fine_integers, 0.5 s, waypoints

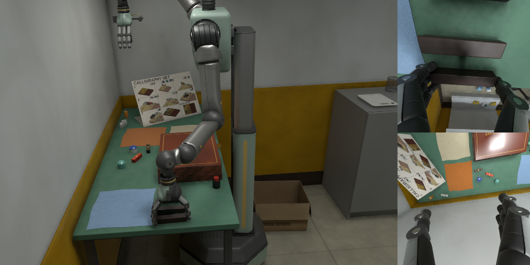R 475 -102 561, 0 0 -100, 0 100 0, 126, tips 0 -75 145, 23 74 147, 0 74 147, -23 74 147. L 226 633 24, -2 14 -99, -100 -7 1, 116, tips 0 66 145, 23 -59 147, 0 -67 146, -23 -60 147. Base. Camera 79 1654 858, 2 -91 -42, -100 -1 -4
47481,-10169,56119,-2,-31403,7,12610,0,-7530,14509,2303,7363,14674,0,7363,14674,-2303,7363,14674,22622,63297,2405,-22338,20753,1627,11560,0,6638,14454,2303,-5901,14705,0,-6691,14570,-2303,-5958,14728,0,0,0

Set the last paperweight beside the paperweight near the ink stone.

47485,-10184,56119,5,-31401,-8,12610,0,-7529,14510,2303,7361,14675,0,7361,14675,-2303,7361,14675,22663,63356,2465,-22269,20842,1518,11894,0,6745,14451,2303,-6101,14705,0,-6911,14560,-2303,-6158,14728,-47,41,-1
